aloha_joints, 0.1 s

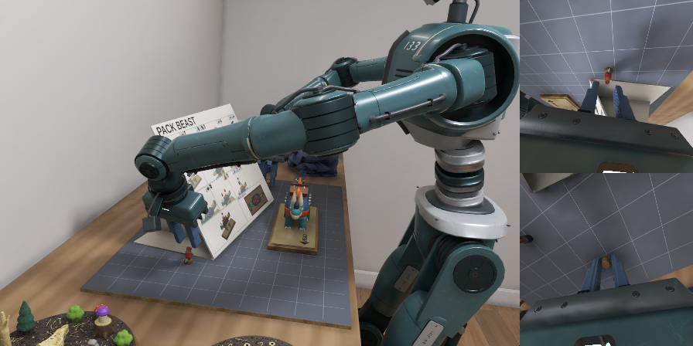R joints 76 57 -105 97 -101 65 -31, 439 -310 26, 0 0 -100, 96 -27 0, 20. L joints 74 43 -94 60 -64 73 80, 527 263 65, -14 -44 -89, 95 -32 1, 27. Torso joints 459. Base. Camera 281 1112 461, 12 -95 -28, -99 -15 7
[1.294, 0.749, -1.644, 1.052, -1.113, 1.278, 1.401, 0.25, 1.333, 0.998, -1.833, 1.686, -1.770, 1.130, -0.545, 0.18, 0.459, 0.000, 0.000, 0.000]

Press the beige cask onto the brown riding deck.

[1.293, 0.749, -1.644, 1.052, -1.113, 1.278, 1.401, 0.25, 1.333, 0.999, -1.833, 1.687, -1.770, 1.131, -0.544, 0.00, 0.459, 0.000, 0.000, 0.000]
